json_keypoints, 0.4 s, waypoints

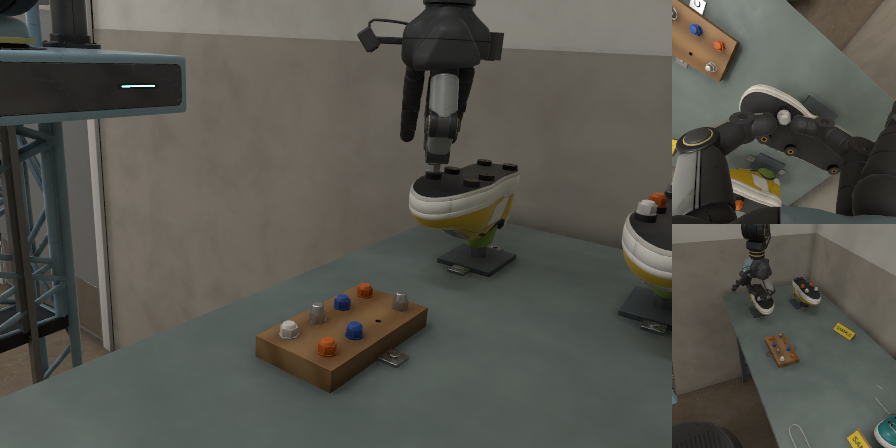R 540 298 959, 1 1 -100, -47 88 0, 15, tips 0 -20 158, 30 125 157, 0 18 160, -30 124 157. Camera 819 -349 1083, -52 80 -30, 83 55 6
{"arm": {"points": [539.6, 297.1, 1079.2, 548.6, 282.5, 959.2, 531.9, 313.4, 959.3], "thumb": [0.0, -20.5, 157.9], "index": [30.3, 124.7, 157.0], "middle": [0.0, 17.9, 160.1], "ring": [-30.3, 124.4, 156.8]}}

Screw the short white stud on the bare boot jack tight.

{"arm": {"points": [541.0, 297.4, 1076.4, 558.0, 293.6, 956.3, 524.0, 302.8, 956.4], "thumb": [0.0, -20.3, 158.0], "index": [30.3, 125.0, 157.1], "middle": [0.0, 18.0, 160.0], "ring": [-30.3, 123.8, 157.6]}}
